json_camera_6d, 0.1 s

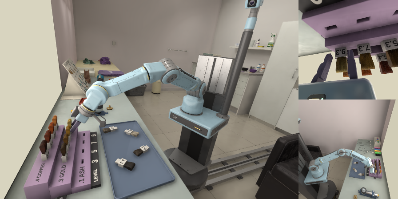R -328 126 620, -61 79 8, 36 37 -86, 41. Base. Camera 1215, 9 -93 -35
{"arm": {"position": [-0.328, 0.126, 0.620], "rotation": [0.706, 0.492, 0.509, 0.362, 0.366, -0.857], "gripper": 0.041}, "base": [0.000, 0.000, 0.000]}

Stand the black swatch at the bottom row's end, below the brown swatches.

{"arm": {"position": [-0.317, 0.113, 0.616], "rotation": [0.697, 0.484, 0.529, 0.372, 0.386, -0.844], "gripper": 0.041}, "base": [0.000, 0.000, 0.000]}
